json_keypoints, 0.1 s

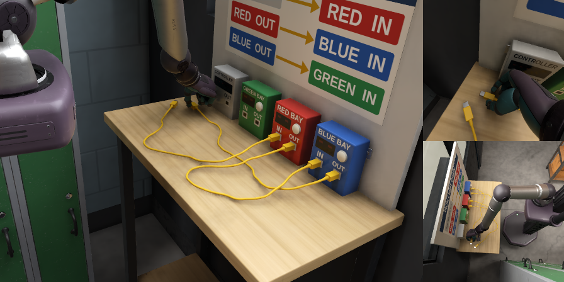R 544 387 901, -4 42 -91, 100 8 0, 11, tips 15 29 124, 15 66 125, 7 43 74, -10 41 66, -21 39 59. Base. Camera 90 -689 1413, 38 79 -48, 91 -41 5
{"arm": {"points": [548.2, 335.9, 1009.7, 528.2, 385.5, 901.1, 559.4, 387.9, 901.0], "thumb": [15.3, 28.6, 124.4], "index": [15.3, 66.4, 125.2], "middle": [6.5, 43.4, 74.0], "ring": [-10.1, 40.7, 66.0], "little": [-21.2, 38.9, 59.4]}, "base": [0.0, 0.0, 0.000]}

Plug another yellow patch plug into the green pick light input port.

{"arm": {"points": [548.2, 336.3, 1004.5, 531.2, 386.2, 895.9, 556.8, 388.1, 895.8], "thumb": [15.3, 32.7, 124.4], "index": [15.2, 63.1, 125.1], "middle": [6.5, 43.1, 73.9], "ring": [-10.1, 41.0, 66.0], "little": [-20.9, 39.0, 59.4]}, "base": [0.1, 0.0, 0.000]}
